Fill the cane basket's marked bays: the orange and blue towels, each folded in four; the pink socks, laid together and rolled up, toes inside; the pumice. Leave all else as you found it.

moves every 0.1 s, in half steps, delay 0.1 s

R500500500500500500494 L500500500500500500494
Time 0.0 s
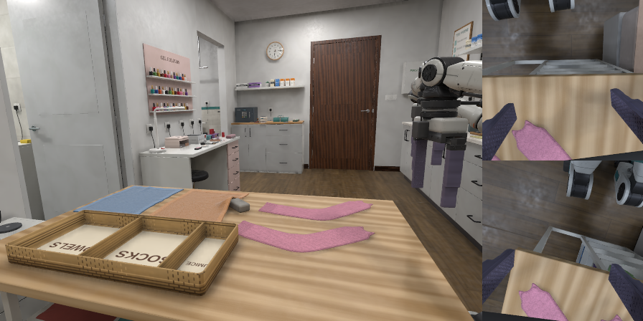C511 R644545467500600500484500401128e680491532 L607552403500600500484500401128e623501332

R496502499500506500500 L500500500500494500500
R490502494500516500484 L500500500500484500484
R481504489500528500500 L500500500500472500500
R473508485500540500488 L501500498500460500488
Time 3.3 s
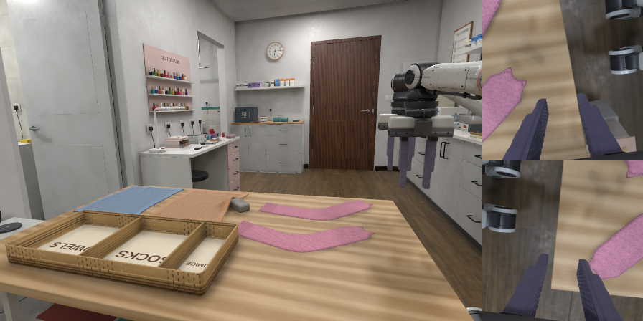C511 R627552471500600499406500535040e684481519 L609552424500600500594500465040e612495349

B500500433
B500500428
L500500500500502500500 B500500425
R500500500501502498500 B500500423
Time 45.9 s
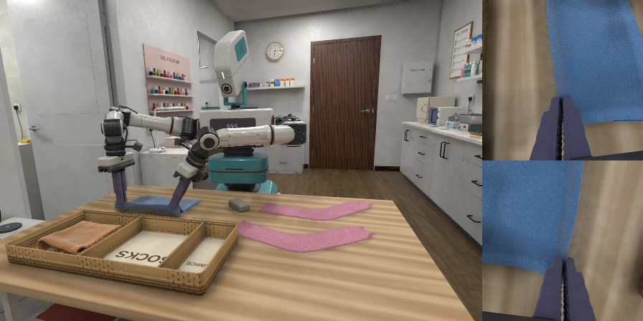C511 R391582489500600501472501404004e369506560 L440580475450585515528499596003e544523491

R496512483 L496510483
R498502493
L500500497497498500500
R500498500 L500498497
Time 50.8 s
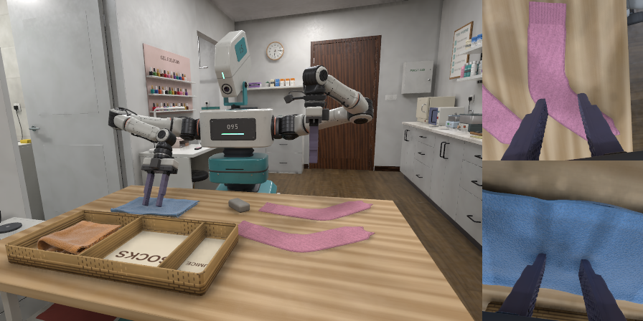C511 R417585493486586452596500471039e366508565 L560545478500600500528500596041e614506520

R502506504503500500490
R502506504503500500490
R500506506501500498490
R500506506501500498490
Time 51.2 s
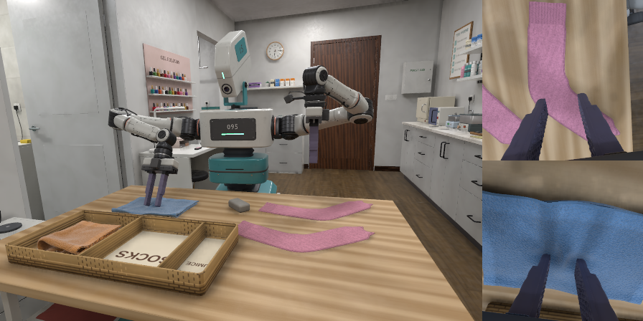C511 R418585493486587452596500472025e366508565 L560545478500600501528500596041e614506520

R500506506503500500490
R499506504503500500490
R500506503503500500490
R500506500503500500492
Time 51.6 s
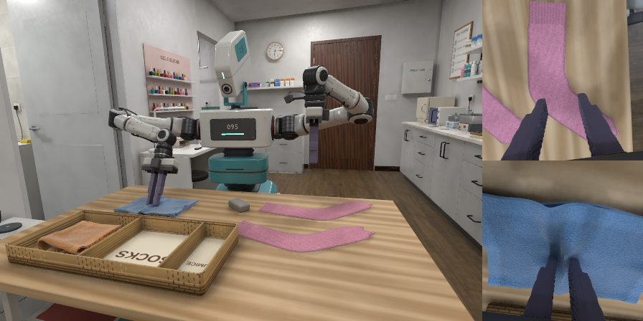C511 R418585494486586452596500472017e366508566 L560545478500600501528500596041e614506520

R498502499503500500492
R498486499500500500492
R498464499500500500500
R498434499
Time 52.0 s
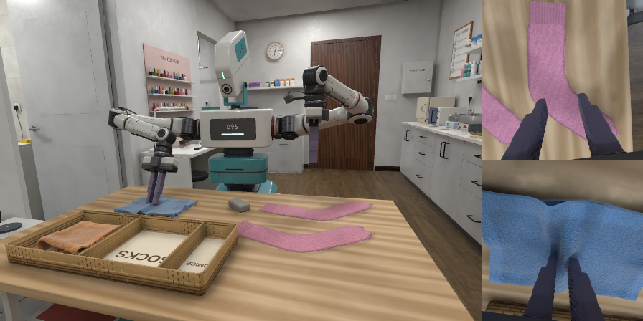C511 R417582494486587452596500472016e366507566 L559545478500600501528499596041e614506520

R498412499500500500493e505462519
R498402499500500500495
R500398497500500500495
R498396496502500501495
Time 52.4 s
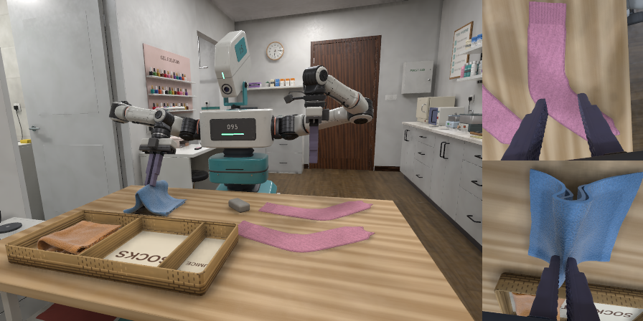C511 R417563493486587452596499472009e366501570 L560545478500600501528499596041e614506520

R495398493
R489404485500500500500e510468506
R483414480e512470505
R483434480
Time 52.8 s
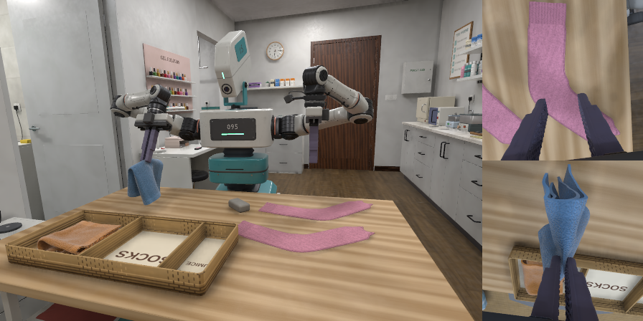C511 R415541491487587452596500472008e368494572 L559545478500600501528499596041e614506520

R487458484
R492480491
hold
hold
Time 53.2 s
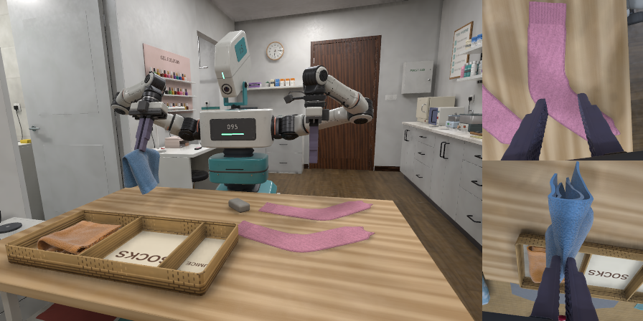C511 R413533488486587453596500472008e370491572 L559545478500600501528499596041e614506520

R500500500
hold
hold
hold
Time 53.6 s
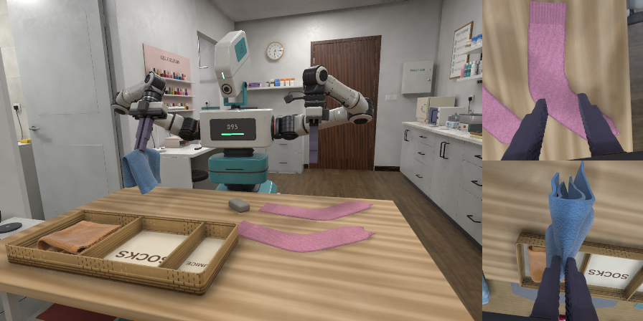C511 R413533488486587452596500472008e370491572 L559545478500600501528499596041e614506520

R487500484
R473500467
R457502448
R443502434
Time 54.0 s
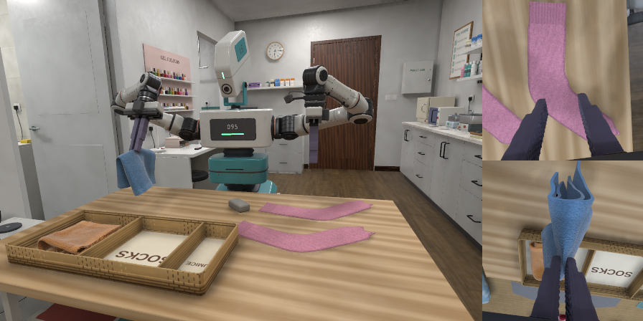C511 R409533483486587453596500472008e370491571 L559545478500600501528500596041e614506520

R435502425e507504477
R434500421e510500472
R434500421e513502466
R432500419e517502462
